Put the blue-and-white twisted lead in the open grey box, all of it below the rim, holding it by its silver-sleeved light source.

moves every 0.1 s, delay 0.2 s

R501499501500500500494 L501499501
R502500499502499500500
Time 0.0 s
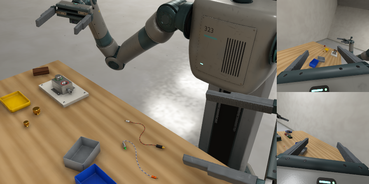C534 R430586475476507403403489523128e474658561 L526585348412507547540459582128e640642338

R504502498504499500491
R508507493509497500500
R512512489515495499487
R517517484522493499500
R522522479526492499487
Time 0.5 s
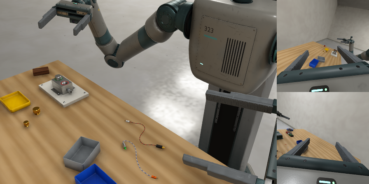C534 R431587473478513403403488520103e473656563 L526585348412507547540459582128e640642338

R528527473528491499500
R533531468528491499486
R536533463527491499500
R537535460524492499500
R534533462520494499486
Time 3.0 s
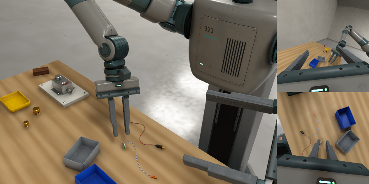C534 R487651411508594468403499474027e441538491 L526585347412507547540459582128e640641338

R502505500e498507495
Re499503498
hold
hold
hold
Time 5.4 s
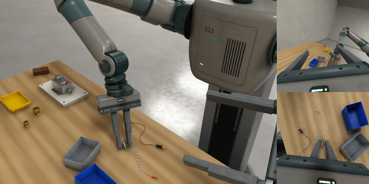C534 R489661410511595471406501467023e439546483 L526585347412507547540459582128e640642338

R500499501
hold
hold
hold
hold
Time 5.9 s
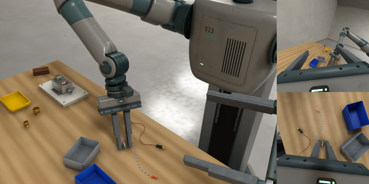C534 R489662410511595471405501467022e438547482 L526585347412507547540459582128e640642338

hold
hold
R500498501500499500478
hold
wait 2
R501500501
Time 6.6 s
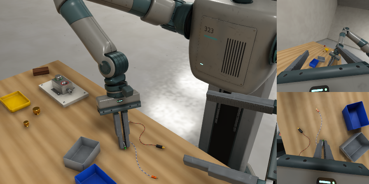C534 R489662410511595471406501467009e439547483 L526585347412507547540459582128e640642338

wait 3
R500496501
R500491501499501500500
R500482500499502500500
R499474499500503500500
R498462497500504500500
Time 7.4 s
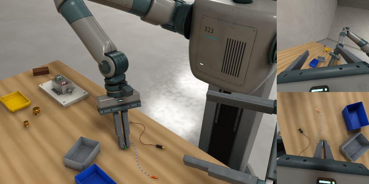C534 R489661410511595471406501467009e439546483 L526585347412507547540459582128e640642338

R497453496500506500500
R496443494500508500500e511470520
R495437493500510500500e506480524
R493433493500512500500e506482525
R491432493499513500500e509479523
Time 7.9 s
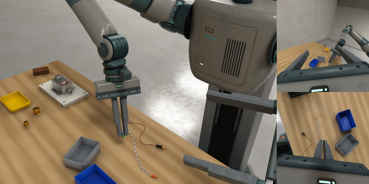C534 R488645408509595470404500473009e443535489 L526585347412507547540459582128e640642338

R488432492499513500500e512475521
R484434493499514500500e513476520
R477439493499514500500e512481518
R470446494499515500500e510485517
R461457495499515501500e506491514
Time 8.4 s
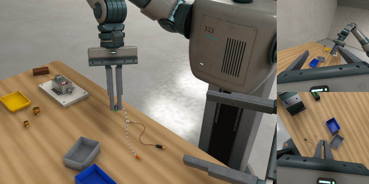C534 R483618405503595468400500491009e447526499 L526585347412507547540459582128e640642339

R454467496500516501500e502496511
R450480496500516501500
R450489496499515501500
R455496496499513501500
R461500497499511501500
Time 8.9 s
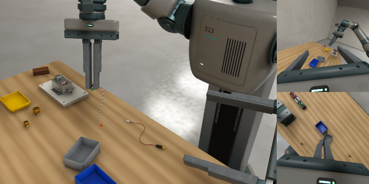C534 R467600402496594467401500513009e449522506 L526585347412507547540459582128e640642338

R471501498499508501500
R480502499500505500500
R490501500500503500500
R496500501
hold
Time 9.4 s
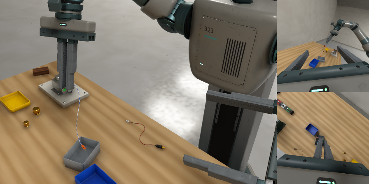C534 R452600401491594468404500528009e448523507 L526585347412507547540459582128e640642338

hold
hold
hold
hold
hold
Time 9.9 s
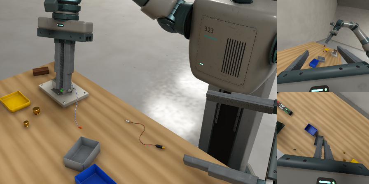C534 R451600401490594468404500529009e448523506 L526585347412507547540459582128e640642338

hold
hold
hold
hold
hold
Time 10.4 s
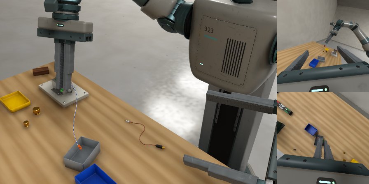C534 R451600401490594468404500529009e448523506 L526585347412507547540459582128e640642338

hold
hold
hold
hold
hold
